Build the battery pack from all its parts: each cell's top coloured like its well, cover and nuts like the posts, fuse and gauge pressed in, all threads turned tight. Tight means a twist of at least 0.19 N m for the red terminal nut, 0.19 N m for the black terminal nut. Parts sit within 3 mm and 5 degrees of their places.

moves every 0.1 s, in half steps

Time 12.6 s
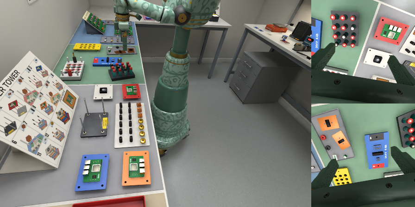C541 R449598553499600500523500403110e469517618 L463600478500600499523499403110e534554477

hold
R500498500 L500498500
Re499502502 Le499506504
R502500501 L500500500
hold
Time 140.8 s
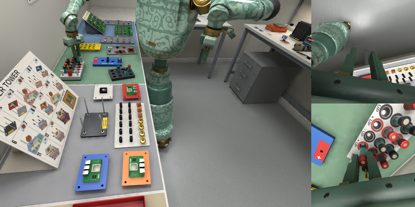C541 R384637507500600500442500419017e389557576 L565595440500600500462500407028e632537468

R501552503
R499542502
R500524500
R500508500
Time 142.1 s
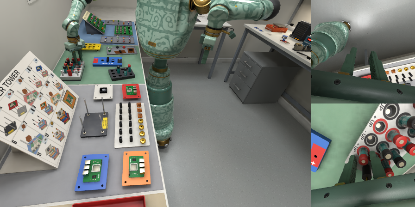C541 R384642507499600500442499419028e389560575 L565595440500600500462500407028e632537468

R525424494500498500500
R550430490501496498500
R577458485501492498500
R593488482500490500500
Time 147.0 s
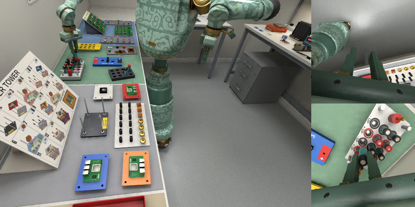C541 R385626499500600500442500419017e389553570 L565595440500600500462500407028e632537468

hold
hold
R500532500502500501500
R501562503
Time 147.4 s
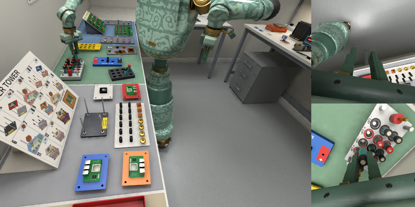C541 R385630499500600501442500418017e389554569 L565595440500600500462500407028e632537468

R501570503
R500560500
R500550500
R499540502
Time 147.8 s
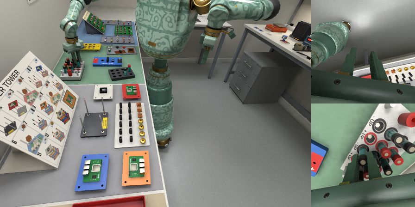C541 R385642499500600501442500419017e390561567 L565595440500600500462500407028e632537468

R502524501
hold
hold
R500502500500500500511
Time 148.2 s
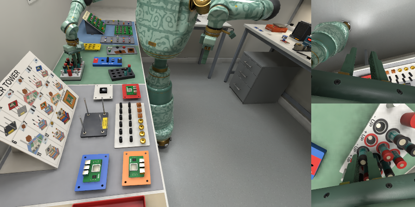C541 R385644499499600500442500419017e391562566 L565595440500600500462500407028e632537468

hold
hold
hold
R501480503
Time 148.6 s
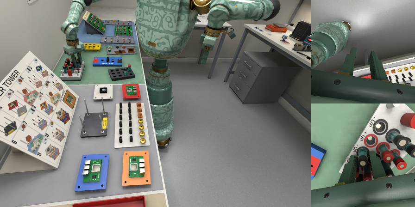C541 R385644499499600501442500419028e391562566 L565595440500600500462500407028e632537468

R501448503
R513422500
R536416500501498498500
R563436503501494498500
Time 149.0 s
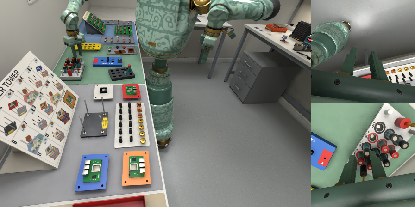C541 R390629499500600500443500418028e389556569 L565595440500600500462500407028e632537468

R588470504500492500500
R605498503502492501500
R611508503503490499500
R611510503501490498500
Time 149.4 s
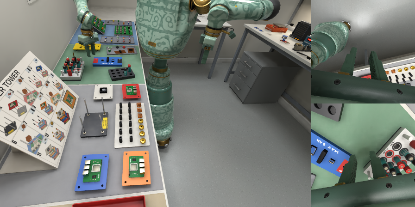C541 R412628500499600501448500414028e389556567 L565595440500600500462500407028e632537468

R611510503498492499500
R611508503500492500500
R609508503501490498500
R609510503501490498500
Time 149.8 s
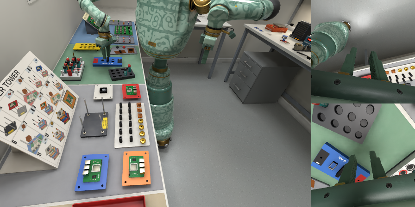C541 R435630501500600500454500411028e392560558 L565595440500600500462500407028e632537468

R609510505501492498500
R609508505498492499500
R609510503498490499500e541536434
R599516503500492500500
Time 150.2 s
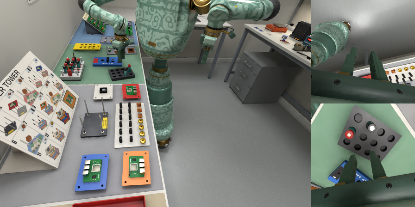C541 R458633501500600500460500408028e399566545 L565595440500600500462500407028e631537468

R582528502501494498500
R554528502501496498500
R525514502
hold
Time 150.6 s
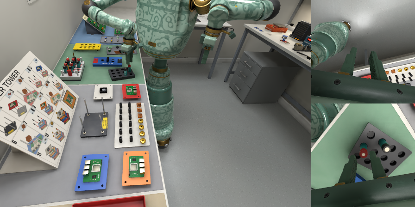C541 R467637502500600500462500408028e405571537 L565595440500600500462500407028e632537468

hold
R498500499
R500508500500498500500
R500524500
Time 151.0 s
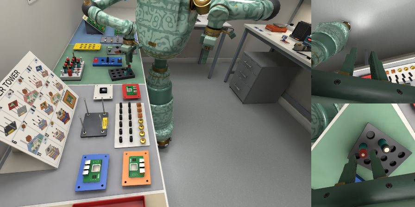C541 R467638501500600500463500407028e405571537 L565595440500600500462500407028e632537468

R499534502
R497538501
R497530501
R500516500
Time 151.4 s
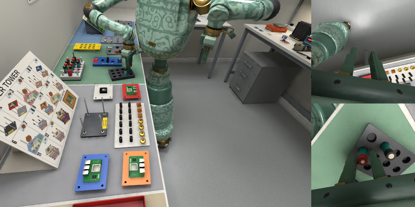C541 R467645502500600501463501407028e407575538 L565595440500600500462500407028e632537468

hold
hold
hold
R499498502498498499481
hold
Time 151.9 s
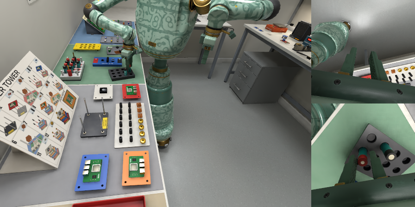C541 R467645502500600500463500407017e407575539 L565595440500600500462500407028e632537468

R500500500500500500500
R500500500
R500482500
R498452499
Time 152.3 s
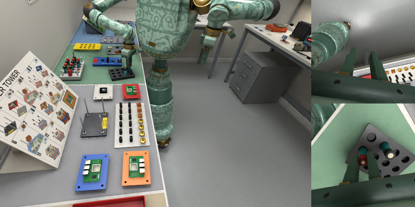C541 R467643501500600500463500407017e406575538 L565595440500600500462500407028e632537468

R484430498500502500500
R456426497500504500500
R429442492500506500500
R409466489502508501500
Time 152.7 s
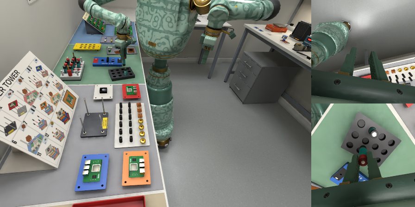C541 R456629500500600500460500408017e400565542 L565595440500600500462500407028e632537468

R398484487502508501500
R396490488500508500500
R396490488499510502500
R396490488499510502500
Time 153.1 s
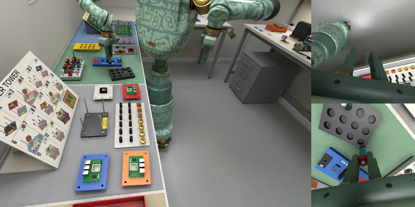C541 R434627498500600500454500411017e393559554 L565595440500600500462500407028e632537468

R397490487500510500500
R397490487500508500500
R397490487499508502500
R398488489499510502500
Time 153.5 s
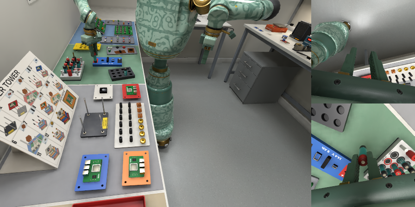C541 R412625495500600500449500414017e390555561 L565595440500600500462500407028e632537468

R398488489500510500500
R397490487500508500500
R405498487499508502500
R419508490499508502500
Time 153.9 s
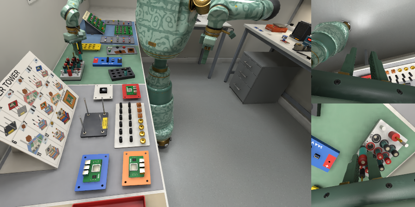C541 R391624492500600500443500418017e390553563 L565595440500600500462500407028e632537468

R444512495
R475508498
hold
hold
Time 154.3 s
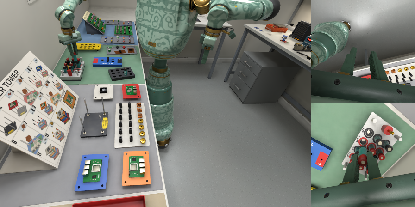C541 R386626491500600500442500418017e390554562 L565595440500600500462500407028e632537468

hold
hold
R500530500
R500562500497500501500
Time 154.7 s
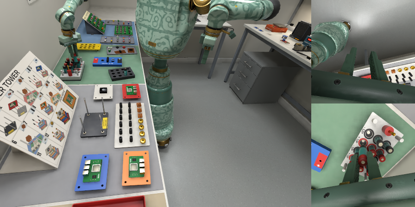C541 R386630491500600500442500418017e390555561 L565595440500600500462500407028e632537468

R501572503
R500562500
R500550500
R500540500
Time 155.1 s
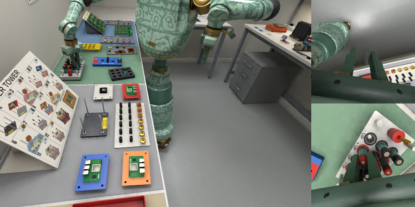C541 R386643491500600499442499418017e392562560 L565595440500600500462500407028e632537468

R502522501
hold
hold
R499502502500500500511
